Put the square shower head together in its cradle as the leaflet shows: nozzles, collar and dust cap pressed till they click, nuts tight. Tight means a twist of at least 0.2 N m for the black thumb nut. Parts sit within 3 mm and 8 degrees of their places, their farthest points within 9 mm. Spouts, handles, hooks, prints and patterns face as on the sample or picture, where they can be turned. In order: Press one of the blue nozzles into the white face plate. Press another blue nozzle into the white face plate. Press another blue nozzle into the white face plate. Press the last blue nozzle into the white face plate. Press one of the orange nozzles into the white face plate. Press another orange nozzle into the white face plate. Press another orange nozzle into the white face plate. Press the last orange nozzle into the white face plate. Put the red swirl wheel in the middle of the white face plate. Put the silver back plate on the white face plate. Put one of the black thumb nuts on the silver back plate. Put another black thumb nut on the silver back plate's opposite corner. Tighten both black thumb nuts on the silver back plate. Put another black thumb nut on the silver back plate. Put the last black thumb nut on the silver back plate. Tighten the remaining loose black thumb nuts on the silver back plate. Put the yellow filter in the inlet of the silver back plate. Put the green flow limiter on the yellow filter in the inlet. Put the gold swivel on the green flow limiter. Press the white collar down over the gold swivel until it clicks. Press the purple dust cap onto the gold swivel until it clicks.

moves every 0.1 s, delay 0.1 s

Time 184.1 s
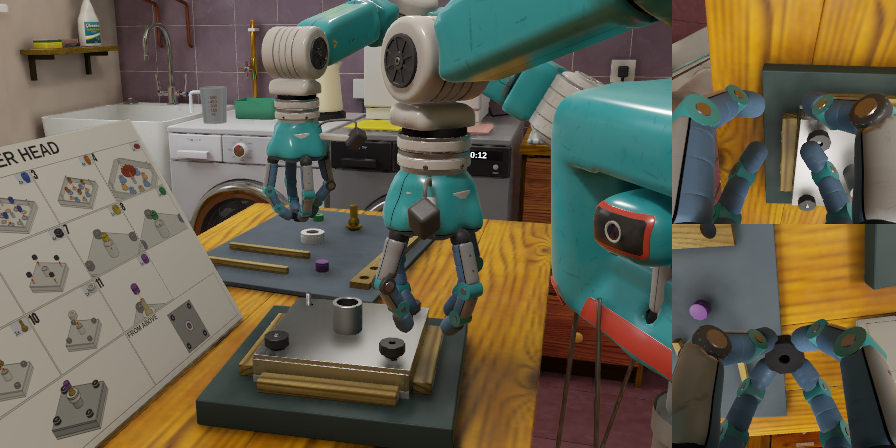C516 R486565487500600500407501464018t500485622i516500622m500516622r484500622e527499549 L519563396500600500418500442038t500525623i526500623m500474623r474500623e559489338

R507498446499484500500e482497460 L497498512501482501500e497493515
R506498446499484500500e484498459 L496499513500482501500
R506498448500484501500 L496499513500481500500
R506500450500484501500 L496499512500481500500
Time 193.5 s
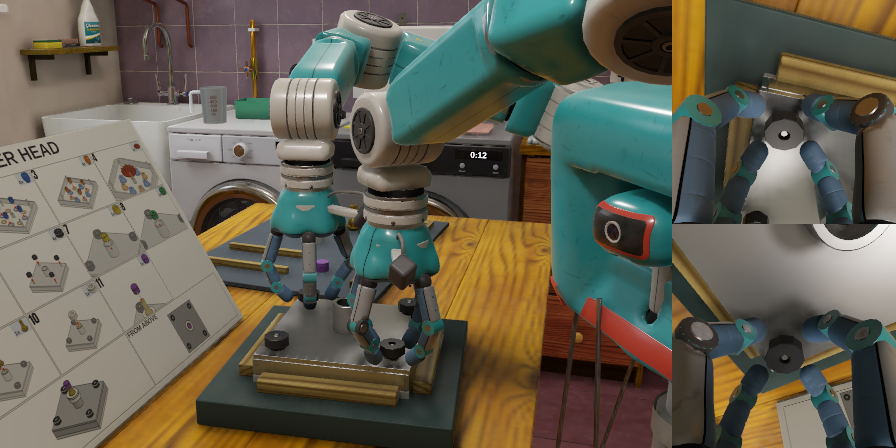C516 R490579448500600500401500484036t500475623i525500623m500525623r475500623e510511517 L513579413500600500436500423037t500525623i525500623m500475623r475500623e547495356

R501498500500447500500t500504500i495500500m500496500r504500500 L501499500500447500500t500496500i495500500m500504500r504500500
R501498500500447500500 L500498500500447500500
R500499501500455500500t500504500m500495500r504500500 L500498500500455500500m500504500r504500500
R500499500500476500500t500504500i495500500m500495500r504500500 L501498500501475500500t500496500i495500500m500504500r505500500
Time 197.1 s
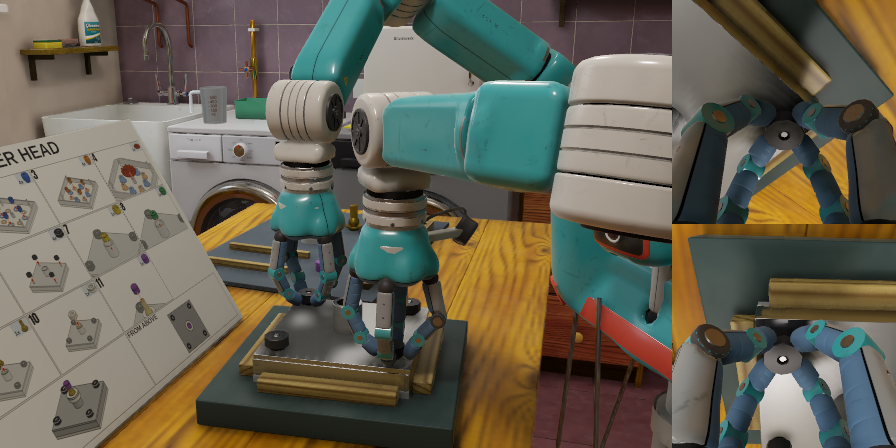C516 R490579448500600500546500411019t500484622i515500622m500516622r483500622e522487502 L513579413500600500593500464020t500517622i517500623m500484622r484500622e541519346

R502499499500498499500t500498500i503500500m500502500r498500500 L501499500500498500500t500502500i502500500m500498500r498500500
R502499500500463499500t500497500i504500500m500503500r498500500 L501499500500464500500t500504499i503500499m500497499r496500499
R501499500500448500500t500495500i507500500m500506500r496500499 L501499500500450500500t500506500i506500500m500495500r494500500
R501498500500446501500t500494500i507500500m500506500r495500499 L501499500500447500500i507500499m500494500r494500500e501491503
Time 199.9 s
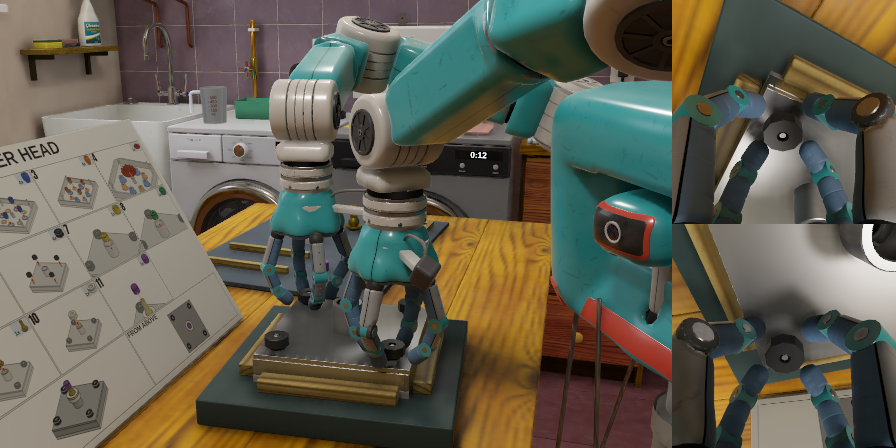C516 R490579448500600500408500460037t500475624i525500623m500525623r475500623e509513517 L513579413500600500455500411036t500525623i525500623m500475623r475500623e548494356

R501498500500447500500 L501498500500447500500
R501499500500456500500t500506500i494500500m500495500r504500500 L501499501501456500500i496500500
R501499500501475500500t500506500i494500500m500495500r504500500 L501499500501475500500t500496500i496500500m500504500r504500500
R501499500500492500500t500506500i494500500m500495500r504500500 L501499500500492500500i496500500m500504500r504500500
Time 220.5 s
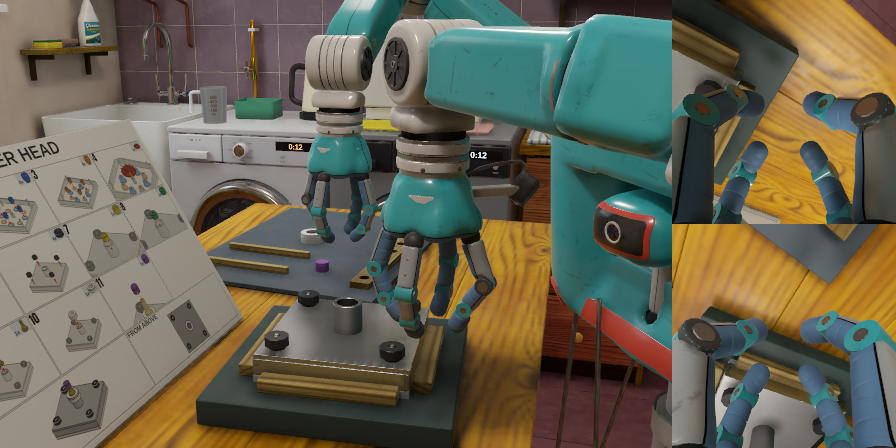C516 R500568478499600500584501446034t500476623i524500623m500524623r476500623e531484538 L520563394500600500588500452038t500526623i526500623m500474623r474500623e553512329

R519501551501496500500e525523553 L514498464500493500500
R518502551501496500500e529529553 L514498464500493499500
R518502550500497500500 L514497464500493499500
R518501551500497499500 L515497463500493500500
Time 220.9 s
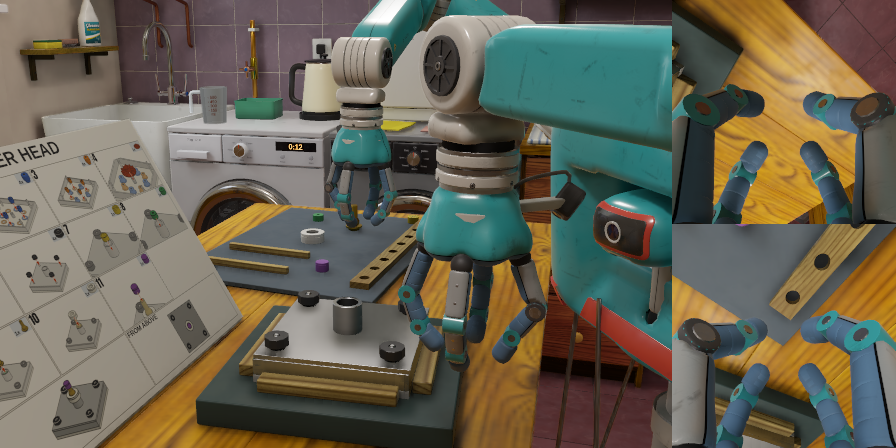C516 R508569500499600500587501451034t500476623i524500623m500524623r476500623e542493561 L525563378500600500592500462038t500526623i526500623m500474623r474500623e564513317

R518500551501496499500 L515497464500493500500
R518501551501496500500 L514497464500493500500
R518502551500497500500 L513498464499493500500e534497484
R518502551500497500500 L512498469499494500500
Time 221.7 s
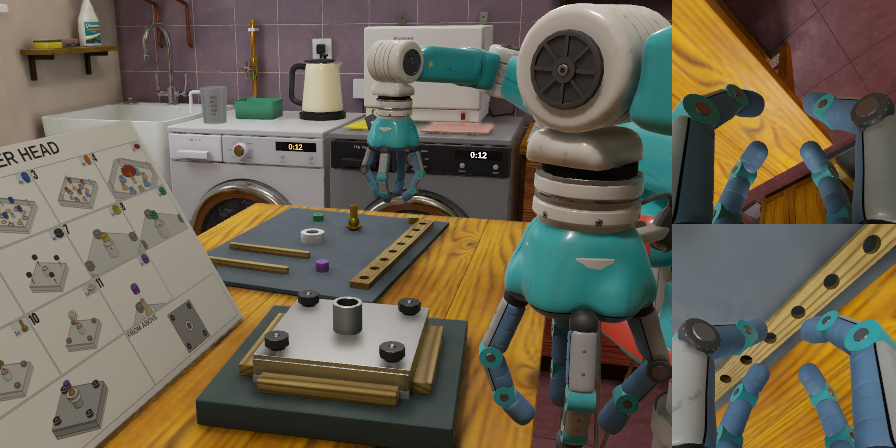C516 R523571545499600500592500460034t500476623i524500623m500524623r476500623e582526587 L535561352500600500598500479038t500526623i526500623m500474623r474500623e589512303

R518501551501497499500e541498496
R518502551501496499500e538492494
R517503550500496500500e535487492
R515513544500497500500e526489492 L501499500
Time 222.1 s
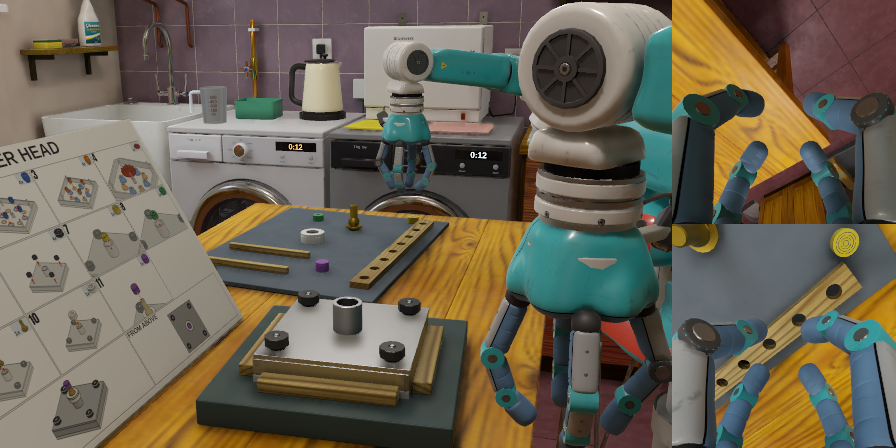C516 R530572567500600499594500465034t500476623i524500623m500524623r476500623e600527585 L535561352500600500598500479038t500526623i526500623m500474623r474500623e589512303

R511525533501497500500e516493494
R507528520e509491496
R503524509e501488498
R501515502e498490499
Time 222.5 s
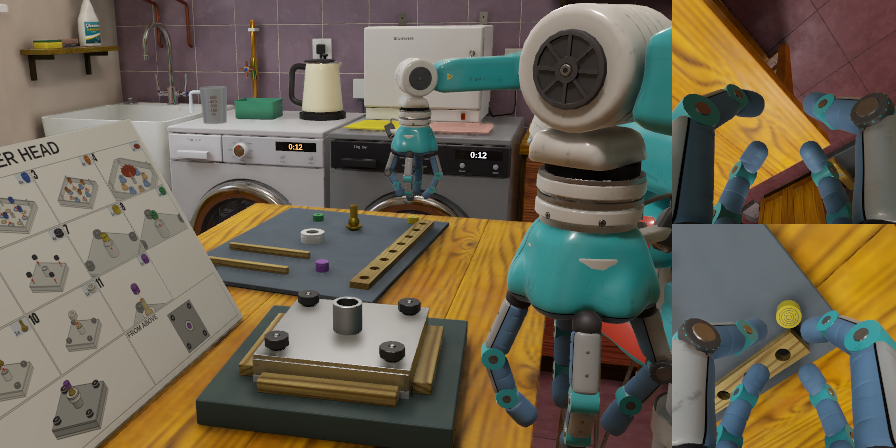C516 R535581582500600500595500469034t500476623i524500623m500524623r476500623e608523583 L535561352500600500598500479038t500526623i526500623m500474623r474500623e589512303

hold
R500500499
hold
hold
hold
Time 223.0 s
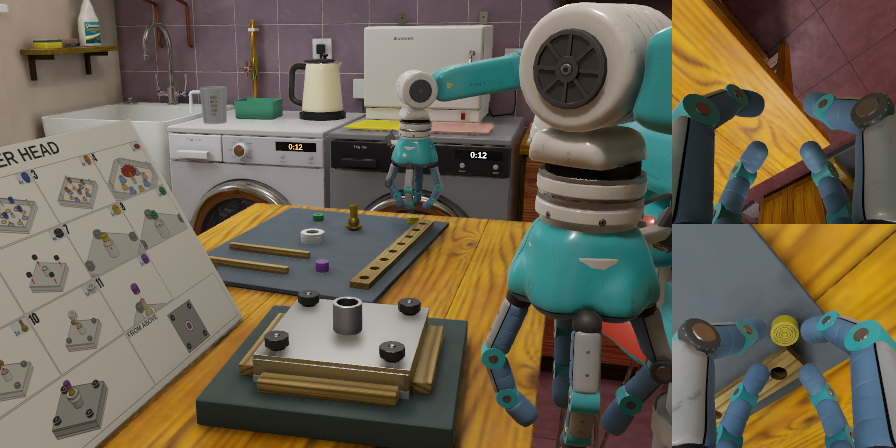C516 R536585582500600500595500469034t500476623i524500623m500524623r476500623e608521582 L535561352500600500598500479038t500526623i526500623m500474623r474500623e589512303

R500505501
R500511501t500504500i496500500m500496500r504500500
R500513501t500505500i495500500m500495500r505500500e496493500
R501512500t500505500m500495500e495492500
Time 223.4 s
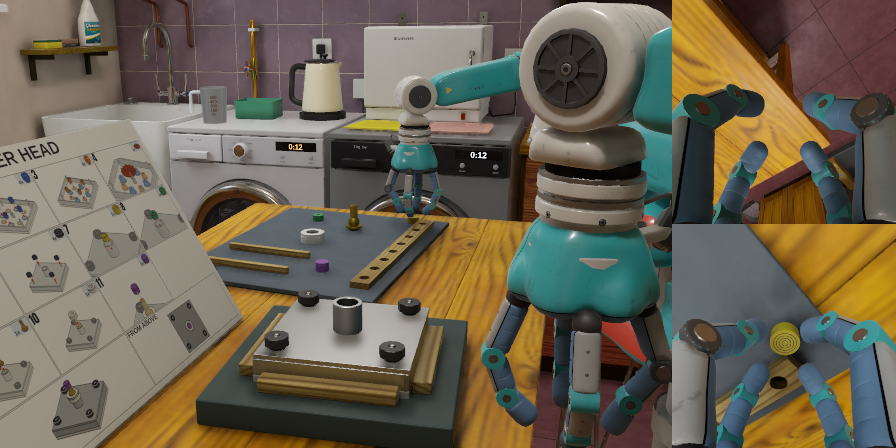C516 R535588583500600500595500469031t500478623i523500623m500523623r477500623e607520583 L535561352500600500598500479038t500526623i526500623m500474623r474500623e589512303

R501507500t500505500i495500500m500495500r505500500e497494500
Rt500505500i495500500m500495500r505500500
Rt500501500i499500500m500498500r501500500
Rt500506497i492500496m500491496r508500496
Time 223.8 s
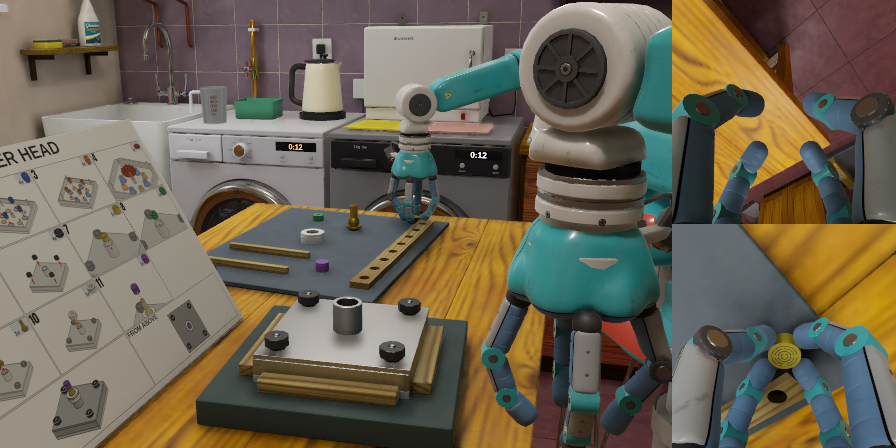C516 R536591583500600500595500469020t500484623i517500623m500517624r483500623e606518583 L535561352500600500598500479038t500526623i526500623m500474623r474500623e589512303

Rt500512494i483500491m500481490r518500491
R500497500t500518489i475500484m500474483r526500484
R500489500i476500485m500475484
R501479500t500517490
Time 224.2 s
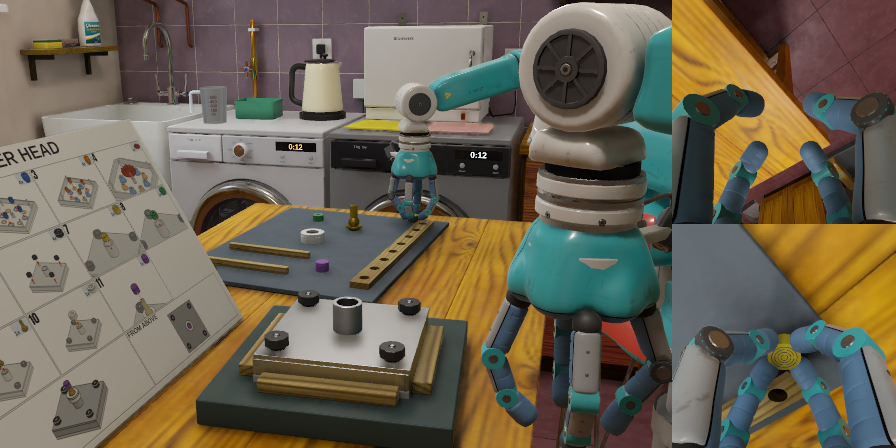C516 R536591583500600500595500469016t500486622i515500622m500515622r486500622e606518583 L535561352500600500598500479038t500526623i526500623m500474623r474500623e589512303

R501466498r523500485
R499456493
R494458479
R489468465500499500500
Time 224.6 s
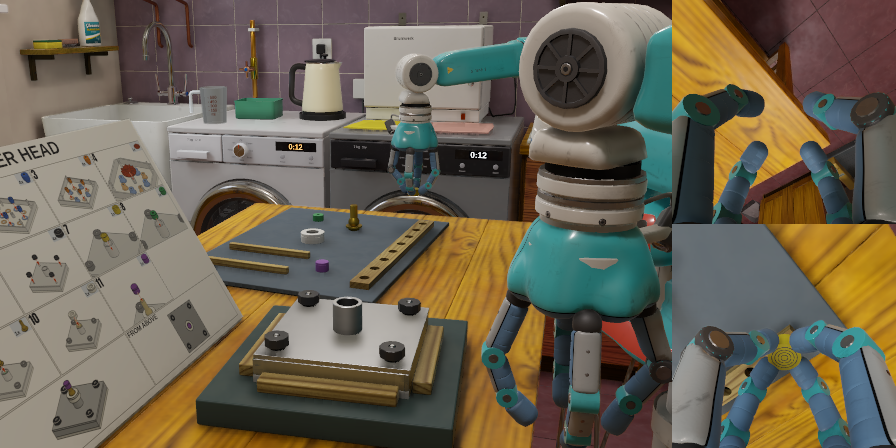C516 R535575580500600500595500468015t500486622i514500622m500515622r486500622e608516582 L535561352500600500598500479038t500526623i526500623m500474623r474500623e589512303

R485480454
R484491449e470497506
R484496447500499500500e464498506
R483496447e459497505
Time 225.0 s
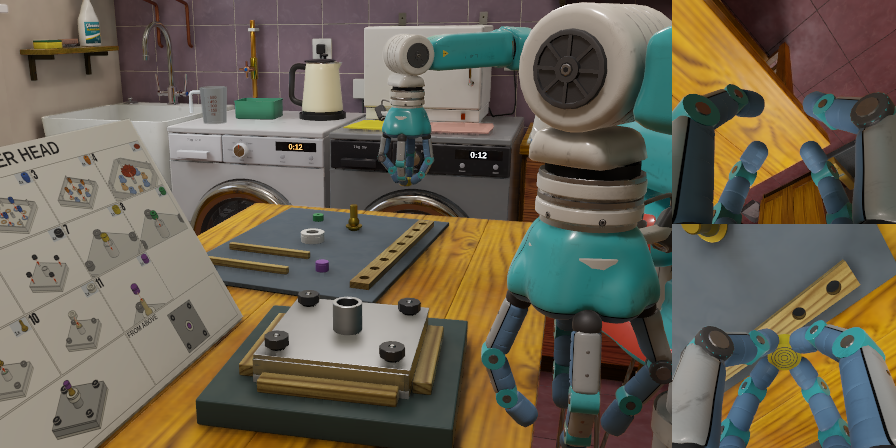C516 R528569560500600500595500470015t500486622i514500622m500515622r486500622e600514583 L535561352500600500598500479038t500526623i526500623m500474623r474500623e589512303

R484496448
R484496447499499500500
R485496447
R486496447500499500500
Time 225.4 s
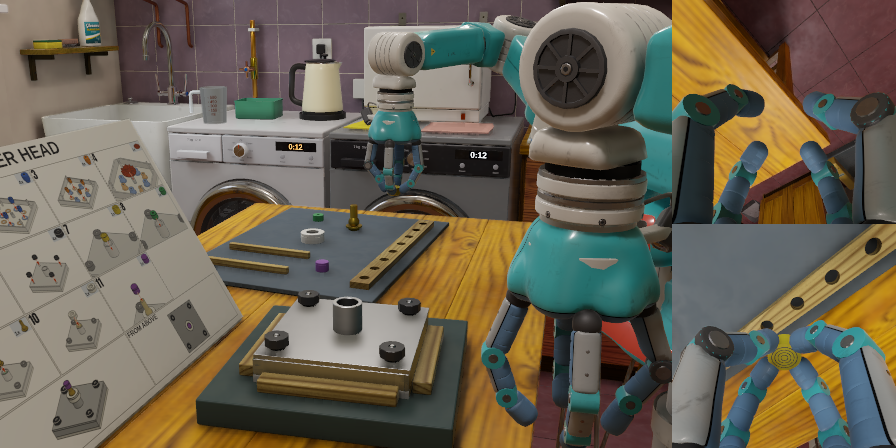C516 R521567537500600500596500471015t500486622i514500622m500515622r486500622e580512584 L535561352500600500598500479038t500526623i526500623m500474623r474500623e589512303

R487496447
R488495446
R488495447499499500500
R489496447e448493469
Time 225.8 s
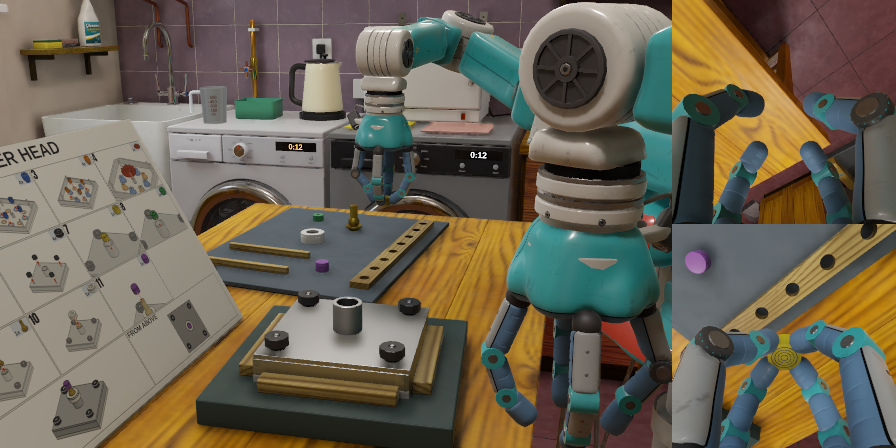C516 R516566513500600500596500472015t500486622i514500622m500515622r486500622e555510578 L535561352500600500598500479038t500526623i526500623m500474623r474500623e590512303

R489495445499499501500e450492463
R490495446e454494460
R491496446500499500500e457495456
R491495446e462495453
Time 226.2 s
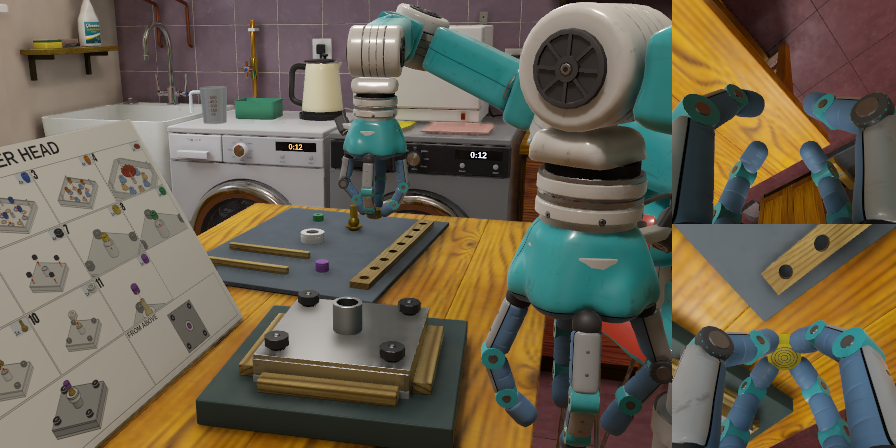C516 R511565490500600500596500474015t500486622i514500622m500515622r486500622e533507562 L535561352500600500598500479038t500526623i526500623m500474623r474500623e590512303

R491495445e467495451
R491495446499499501500
R491496445
R491496446499499500500
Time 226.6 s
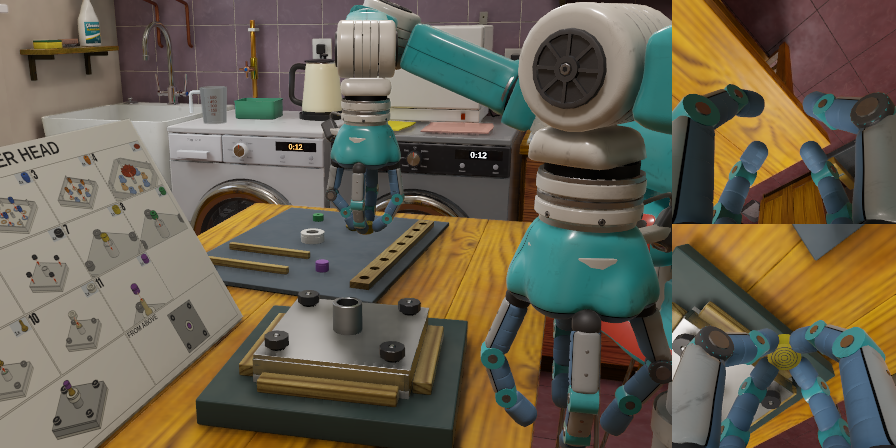C516 R507563466500600500597500475015t500486622i514500622m500515622r486500622e518505541 L535561352500600500598500479038t500526623i526500623m500474623r474500623e589512303

R491495446500499500500
R492495446500499500500
R492496447
R492498452499499501500
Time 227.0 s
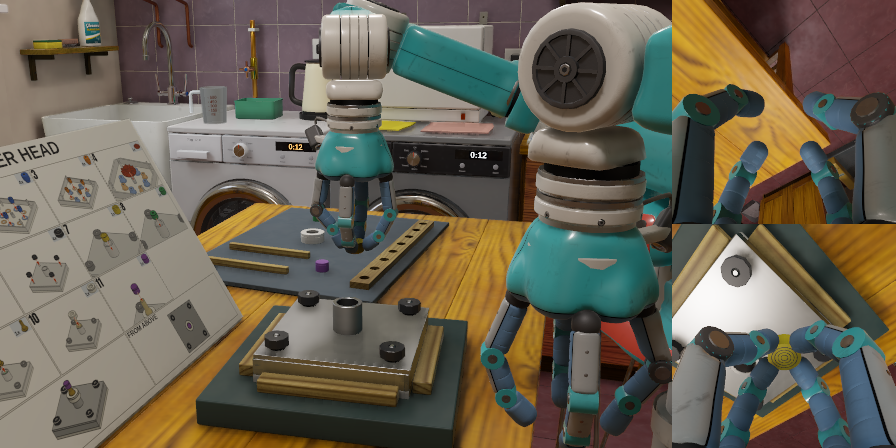C516 R503562442501600500597499476015t500486622i514500622m500515622r486500622e512505517 L535561352500600500598500479038t500526623i526500623m500474623r474500623e589512303

R495505467
R498511483
R499509495
hold
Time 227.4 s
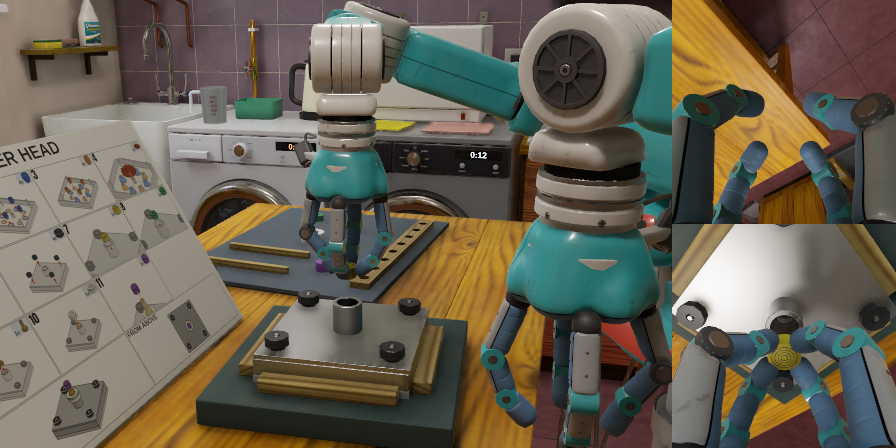C516 R501565430500600500597500477015t500486622i514500622m500515622r486500622e511508502 L535561352500600500598500479038t500526623i526500623m500474623r474500623e589512303

hold
hold
R502503501
R502509500
R502511500
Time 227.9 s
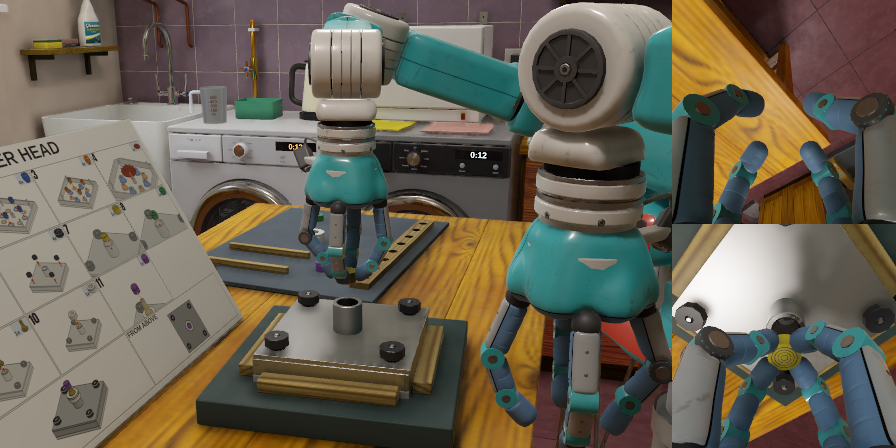C516 R501567430500600500597500477015t500486622i514500622m500515622r486500622e510509502 L535561352500600500598500479038t500526623i526500623m500474623r474500623e589512303

R502510500
R502508500
R501506500
hold
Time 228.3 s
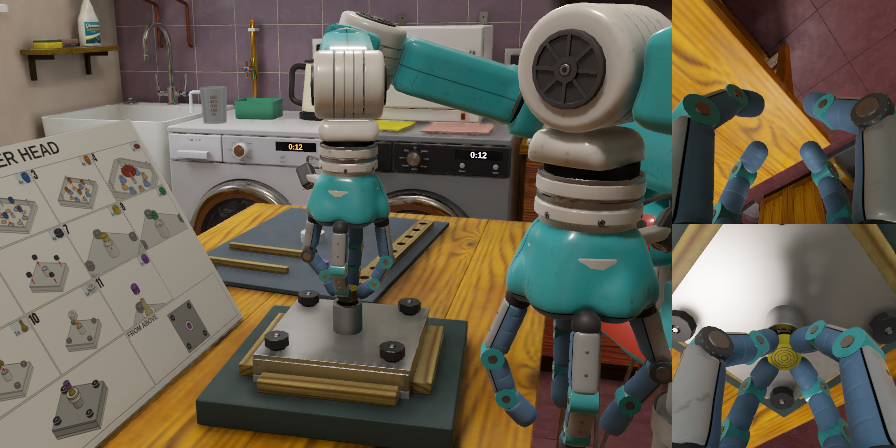C516 R502571430500600500597500477015t500486622i514500622m500515622r486500622e510511502 L535561352500600500598500479038t500526623i526500623m500474623r474500623e589512303

hold
R501499500
hold
Rt500513493i482500490m500481489r518500490
R501497501t500504498i494500497m500493497r507500497
Rt500499500i501500500m500501500r499500500
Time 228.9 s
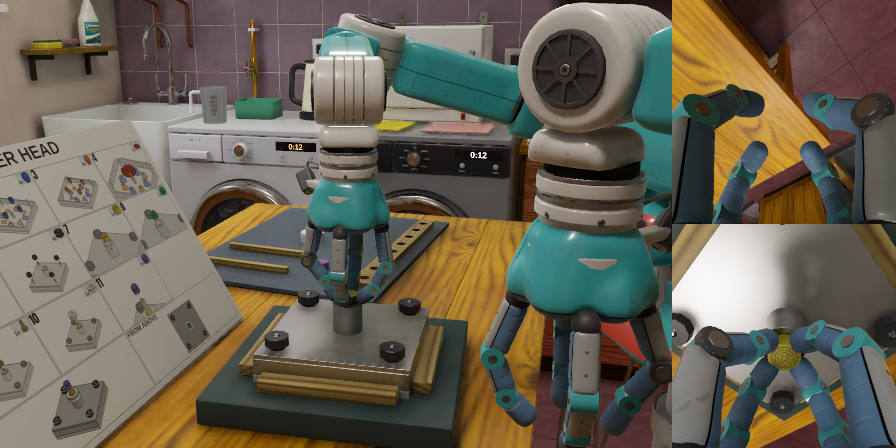C516 R502572430500600500597500477016t500486622i515500622m500515622r485500622e509511502 L535561352500600500598500479038t500526623i526500623m500474623r474500623e589512303

R501497500t500498500i502500500m500502500r498500500
Rt500497500i503500500m500503500r497500500
Rt500496500i504500500m500504500r496500500
R501497500t500494500i506500500m500506500r494500500
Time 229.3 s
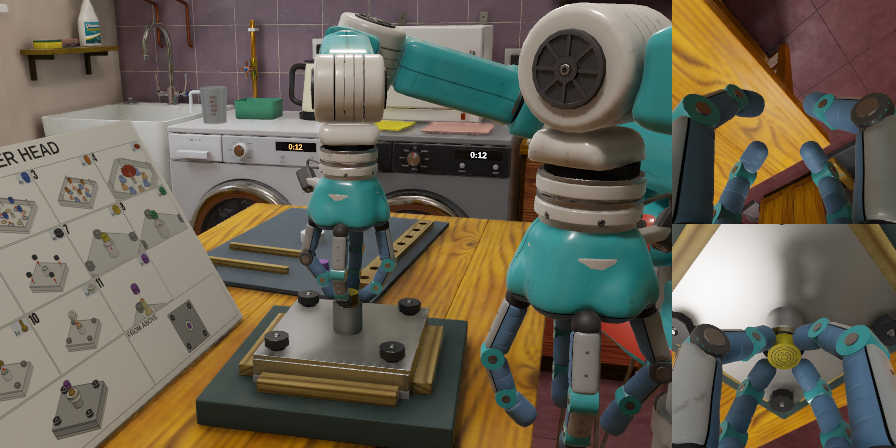C516 R502572430500600500597500477022t500483622i518500622m500518623r483500622e510511502 L535561352500600500598500479038t500526623i526500623m500474623r474500623e589512303

R501492500i505500501
R501486500t500496501i504500501r496500501
R501482501
R501483501m500501501
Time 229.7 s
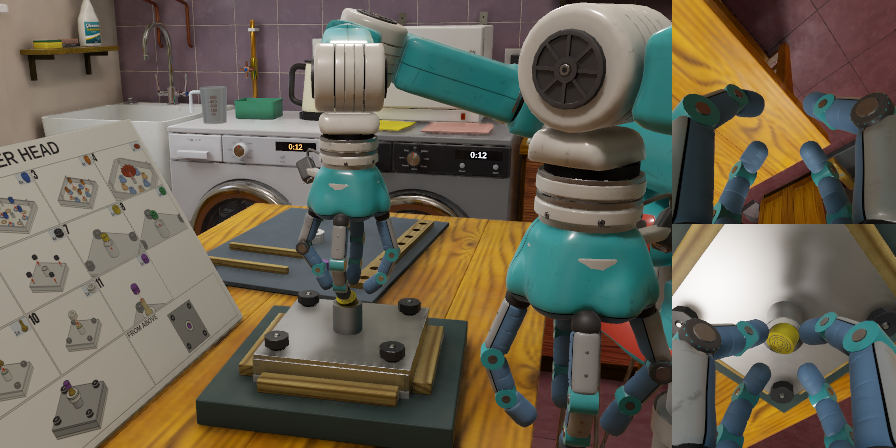C516 R502568430500600500597500477033t500477623i523500623m500523623r477500623e510510502 L535561352500600500598500479038t500526623i526500623m500474623r474500623e589512303

R500489500i501500500r499500500
Rm500501500
hold
hold
R502501500500502500500
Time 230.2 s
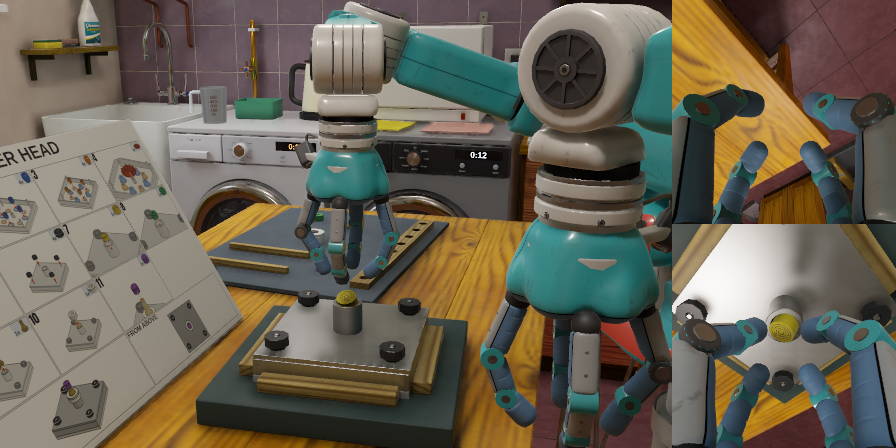C516 R501565430500600500597500477034t500476623i524500623m500524623r476500623e511508502 L535561352500600500598500479038t500526623i526500623m500474623r474500623e589512303

R501503500500505500500
R501505501500509500500
R501507501500511500500
R501507500500510500500
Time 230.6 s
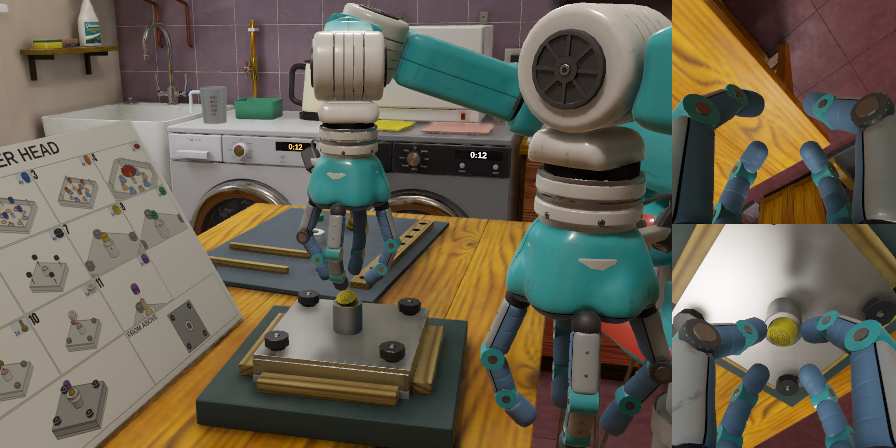C516 R502567430500600500595500468035t500476623i524500623m500524623r476500623e510508502 L535561352500600500598500479038t500526623i526500623m500474623r474500623e589512303

R501506499500507500500
R501507500500504500500
R501508501
R501505500e500500499
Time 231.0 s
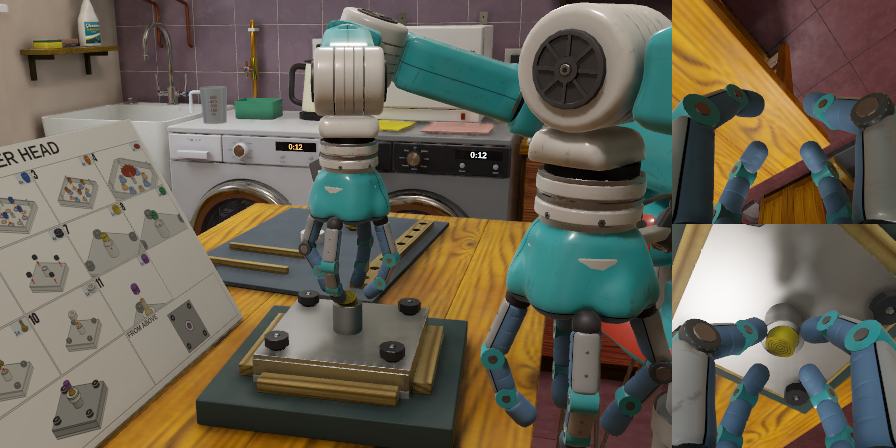C516 R502571430500600500591500459035t500476623i524500623m500524623r476500623e510510502 L535561352500600500598500479038t500526623i526500623m500474623r474500623e589512303

R501501500
hold
Rt500505500i496500500m500496500r504500500
Rt500511500i489500500m500489500r511500500
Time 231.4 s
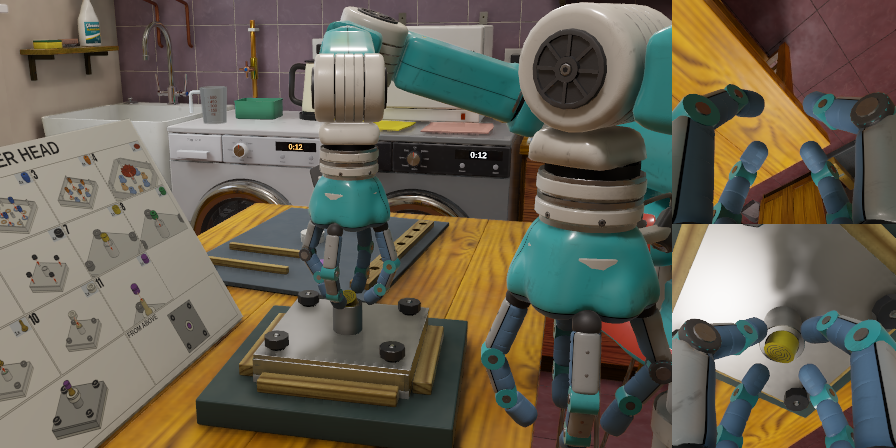C516 R502572430500600500591500459035t500476623i524500623m500524623r476500623e510510502 L535561352500600500598500479038t500526623i526500623m500474623r474500623e590512303

Rt500504498i495500498m500495498r506500498
Rt500503500i498500500m500498500r502500500
Rt500501500i499500500m500499500r501500500
Rt500507498i492500497m500492497r508500497
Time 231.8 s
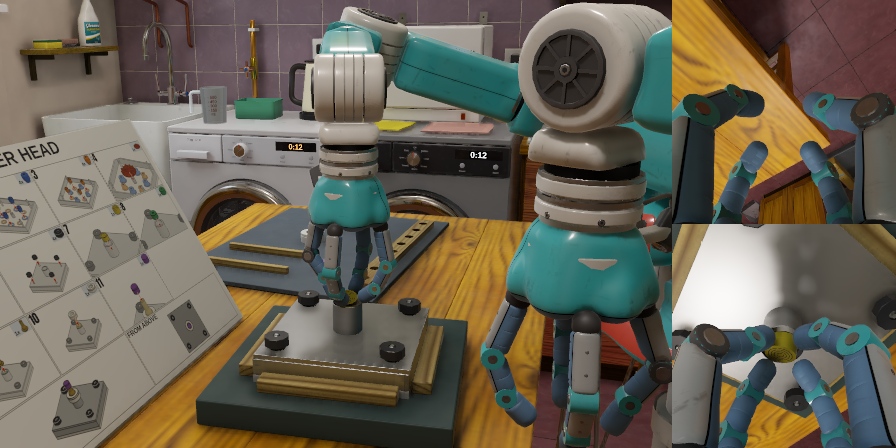C516 R502572430500600500591500459022t500483623i518500622m500518622r483500622e510510502 L535561352500600500598500479038t500526623i526500623m500474623r474500623e589512303

Rt500503500i498500500m500498500r502500500
Rt500499500i497500501m500497501r503500501
R501499500t500502499i498500500m500499500r503500499
Rt500505497i495500497m500495497r506500497
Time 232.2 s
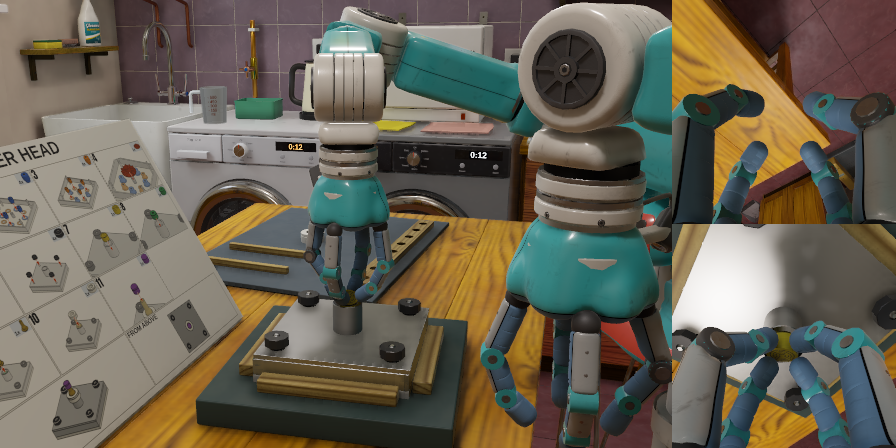C516 R502572430500600500591500459016t500485623i514500623m500515623r486500623e510509502 L535561352500600500598500479038t500526623i526500623m500474623r474500623e589512303

Rt500507498i494500497m500494497r507500497
Rr506500497
Rt500505498i495500498r506500497
Ri496500498r504500498
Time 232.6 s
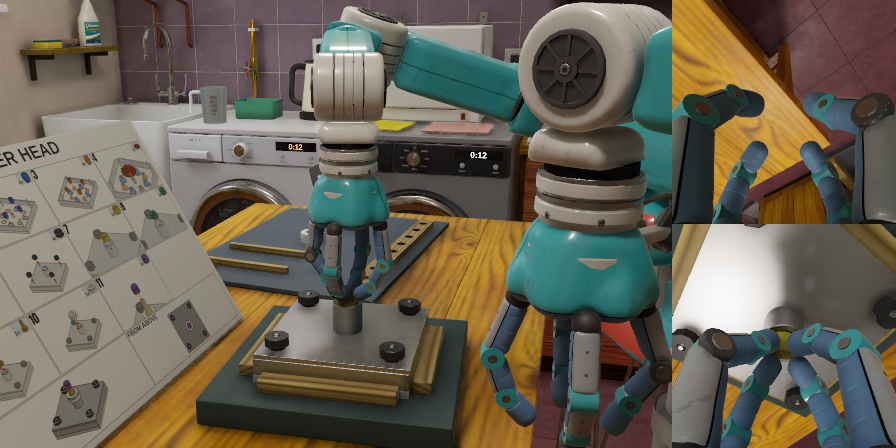C516 R502572430500600500591500459013t500487623i512500621m500513622r489500621e510509502 L535561352500600500598500479038t500526623i526500623m500474623r474500623e589512303

Rt500505497r501500500
Rm500495498r500500501
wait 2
R501500500
R501498500m501494497r499500500
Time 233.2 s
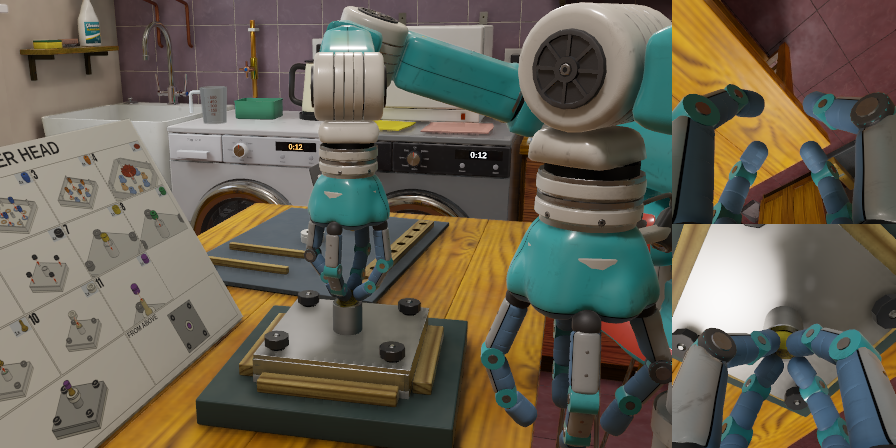C516 R502571430500600500591500459012t500487622i512500621m500513622r490500621e510509502 L535561352500600500598500479038t500526623i526500623m500474623r474500623e589512303

R501496500
R501496500
Rm501499500r503500499
Rt500503499
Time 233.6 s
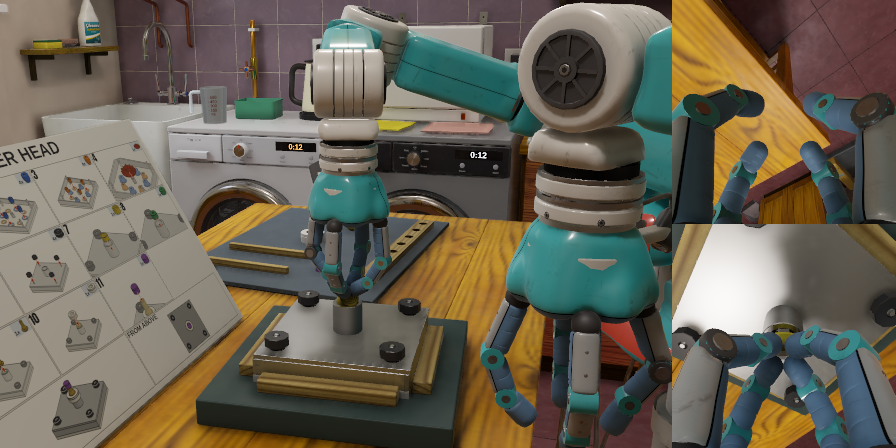C516 R502571430500600500591500459006t500489621i510500620m500508619r489500621e510509502 L535561352500600500598500479038t500526623i526500623m500474623r474500623e589512303

hold
R501499500499500500500m500499499
R500499501496500498500i497500499m500498499
R500499502491500496500m500499499r502500499
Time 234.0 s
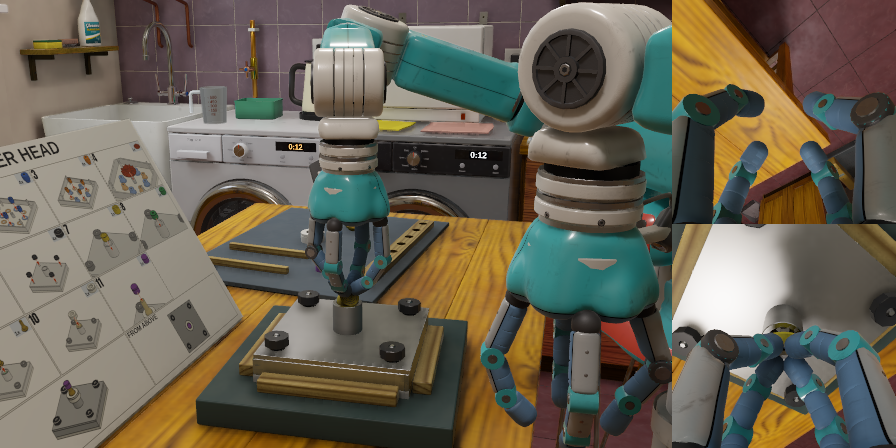C516 R502570430500600499591500459005t500490621i510500620m500509620r491500620e510509502 L535561352500600500598500479038t500526623i526500623m500474623r474500623e589512303

R500499503487500495500m500499500
R500500503485500495500r502500499
R500500503484499494500
R500500503483499494500
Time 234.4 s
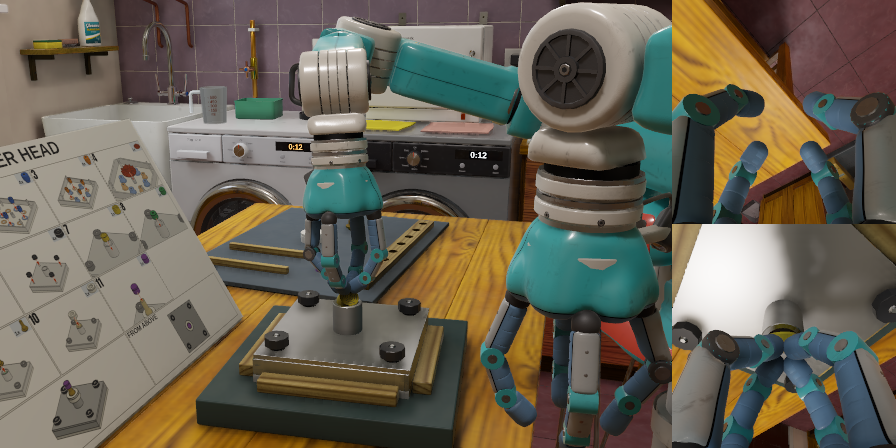C516 R501571430507598482591487460004t500491621i509500620m500508620r492500620e509513512 L535561352500600500598500479038t500526623i526500623m500474623r474500623e589512303

R500500503484500494500
R500500503485500494500
R500501503485500494500
R500501503486500495500
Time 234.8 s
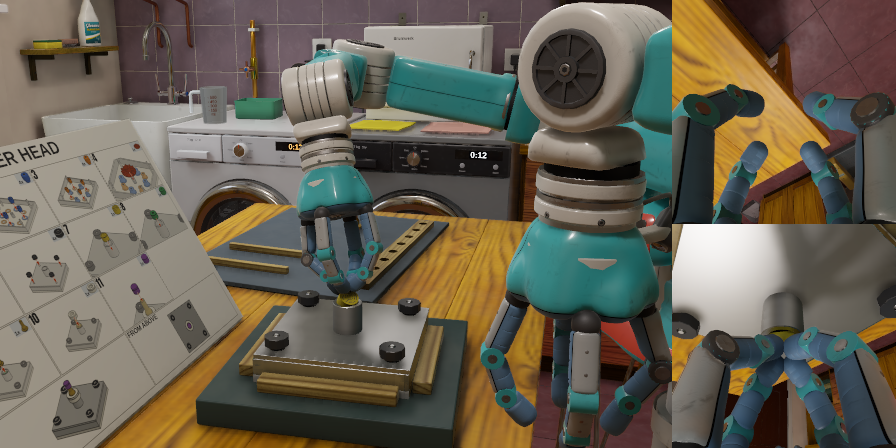C516 R501571431515590460589470466004t500491621i509500620m500508620r492500620e508521524 L535561352500600500598500479038t500526623i526500623m500474623r474500623e590512303

R501500502489500496500
R501500501491500496500
Rt500495503i505500503m500505503r495500503
hold
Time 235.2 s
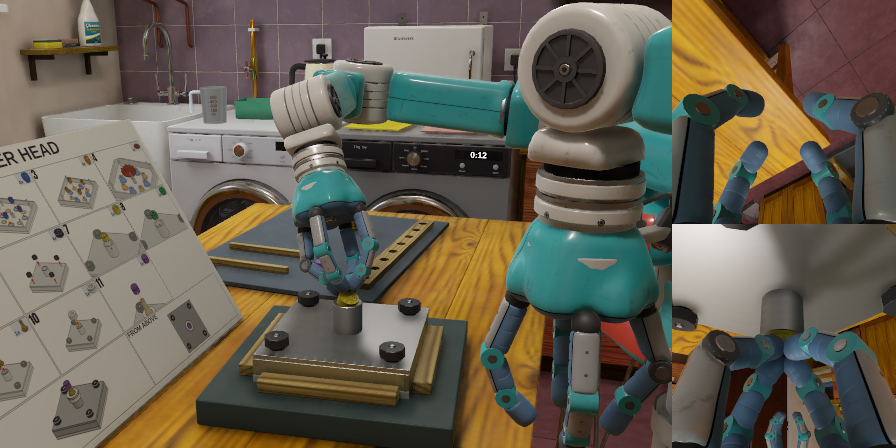C516 R501571432521581445586458472004t500491621i509500620m500508620r492500620e509528532 L535561352500600500598500479038t500526623i526500623m500474623r474500623e590512303

Rt500494503i504500503
hold
hold
R501494500501499501500t500490501i506500500m500506500r494500500
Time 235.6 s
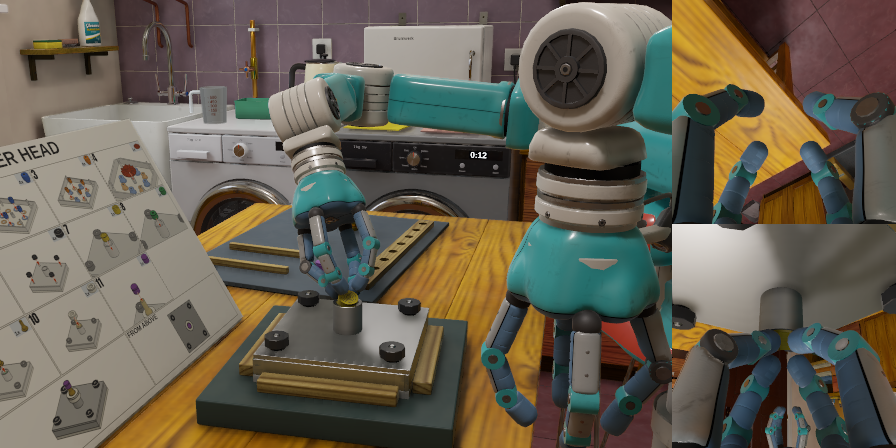C516 R501571432522580444586457473012t500487623i513500623m500513623r487500623e509528532 L535561352500600500598500479038t500526623i526500623m500474623r474500623e590512303

R501490500502497502500t500483501i511500500m500511500r489500500
R500490499504493504500t500486500
R500494499506490506500t500496499
R501496499508488508500t500502499
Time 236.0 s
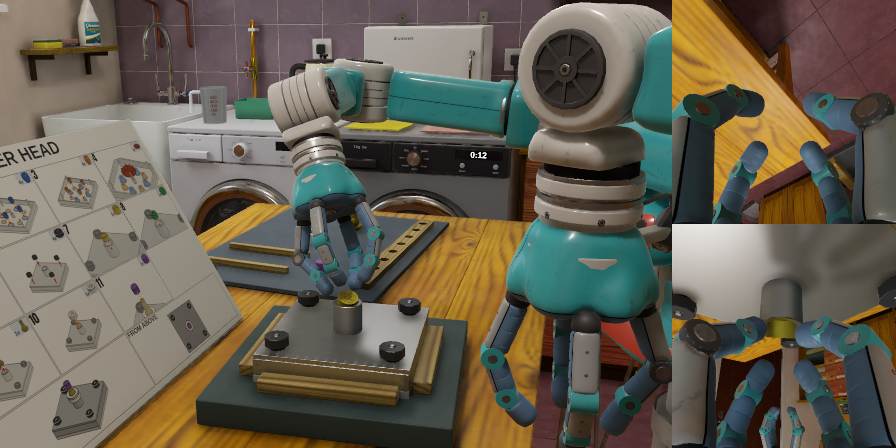C516 R501569432522582448589461476034t500473624i521500623m500521623r479500623e509526530 L535561352500600500598500479038t500526623i526500623m500474623r474500623e589512303

R501497498509487508500
R502497498509486508500t500502500
R502497498509486508500
R501496498509486509500
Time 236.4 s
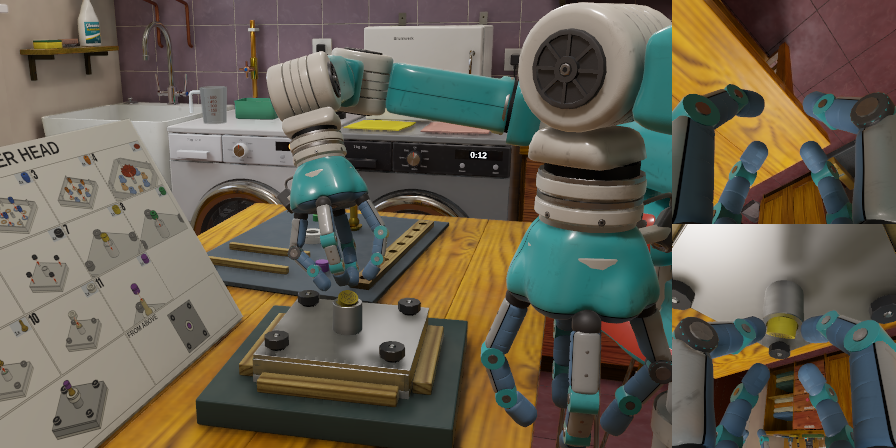C516 R501568431521590462596473490035t500475623i524500623m500524623r476500623e508522522 L535561352500600500598500479038t500526623i526500623m500474623r474500623e589512303

R501496498509486509500
R501497498508487508500
R502497498508487508500
R502497498509487509500
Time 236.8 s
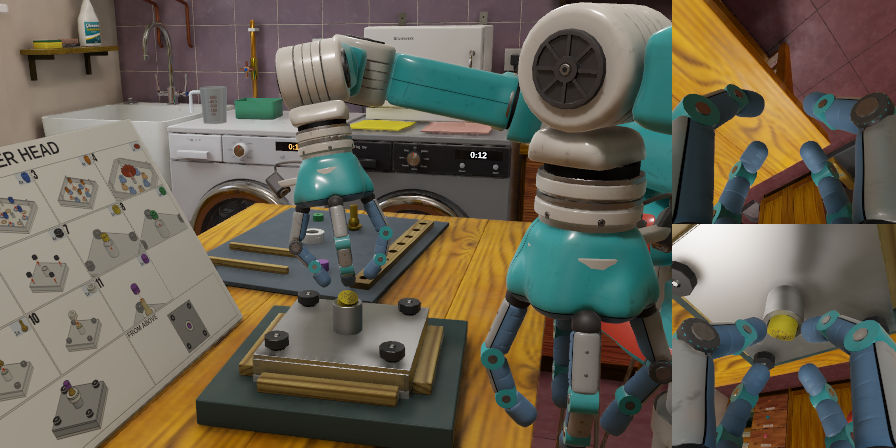C516 R501567431515596478599486508035t500476623i524500623m500524623r476500623e508517514 L535561352500600500598500479038t500526623i526500623m500474623r474500623e589512303

R502497497509486509500
R502497497508487508500
R501497499508488507500
R501498499506491506500
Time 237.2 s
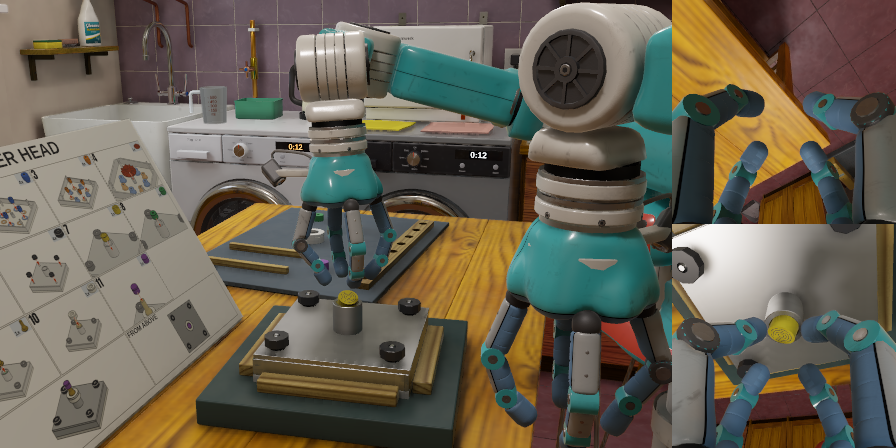C516 R501567430506600493596496527035t500476623i524500623m500524623r476500623e509513506 L535561352500600500598500479038t500526623i526500623m500474623r474500623e589512303

R502498499504494504500
R502498500502497502500
hold
hold
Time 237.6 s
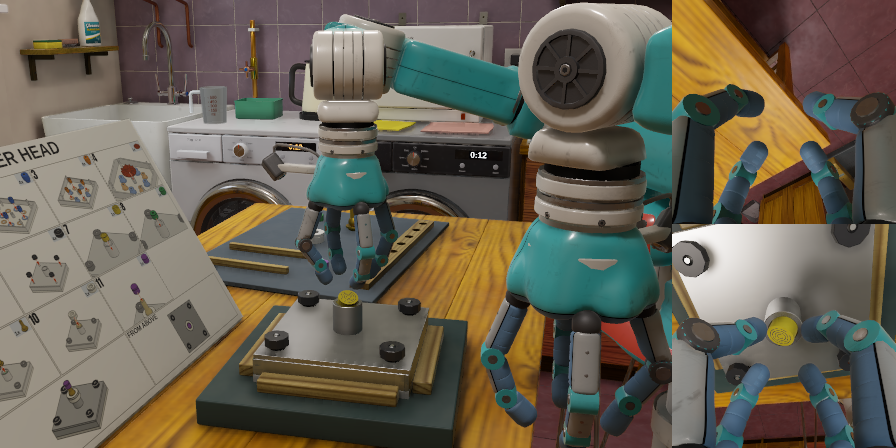C516 R502566430500600500593500536035t500476623i524500623m500524623r476500623e509512502 L535561352500600500598500479038t500526623i526500623m500474623r474500623e589512303

hold
R500502499500502500500
R500506499500504500500
R501509499500505500500
R501509499500504500500t500504500i495500500m500497500r504500500
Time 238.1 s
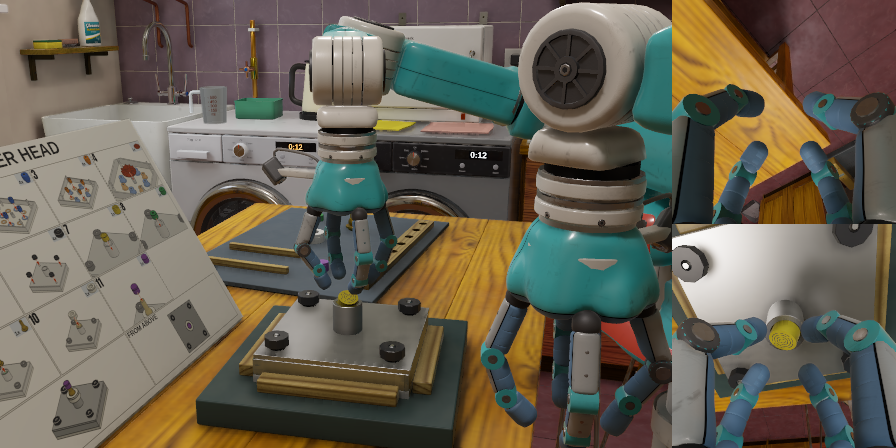C516 R501568429500600500595500532035t500476623i524500623m500524623r476500623e509512502 L535561352500600500598500479038t500526623i526500623m500474623r474500623e589512303

R501509500t500505500m500496500
R501508500t500505500i494500500m500496500r505500500
R501505500t500505500i494500500m500496500r505500500
Rt500505500m500496500r505500500
